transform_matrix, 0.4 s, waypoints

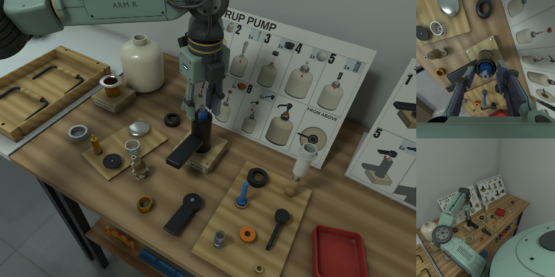R 781 -127 154, 0 0 -100, 95 -32 0, 44. Camera 384 -428 589, 56 39 -73, 62 -78 5
matrix: 0.319 0.948 -0.001 0.781 0.948 -0.319 -0.003 -0.127 -0.003 0.000 -1.000 0.154; gripper: 0.044

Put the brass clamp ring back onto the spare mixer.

matrix: 0.302 0.953 0.004 0.780 0.953 -0.302 0.004 -0.127 0.005 0.003 -1.000 0.179
